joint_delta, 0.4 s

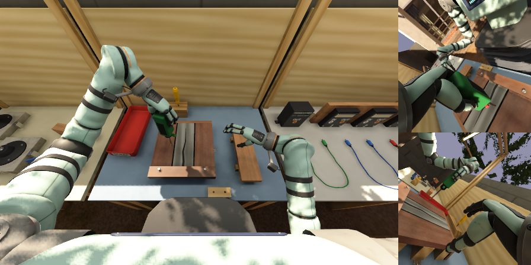R joints -1 13 5 127 97 -82 -24, 375 -134 1017, 33 55 -77, 40 66 64, 75, tips 13 -5 104, 18 83 105, 3 83 105. L joints 49 35 -19 108 144 -134 9, 383 118 1105, -3 2 -100, 32 95 0, 36, tips 13 -14 105, 17 -62 105, 3 -63 105. Torso joints 336. Base. Head 0 52. Camera 90 0 1456, 58 0 -81, 0 -100 0

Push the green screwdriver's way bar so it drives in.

R563497333471319637546501t500500500i500500500m500500500 L621418452253475472353485t503468489i500521493m500512496 B500500500 E501499
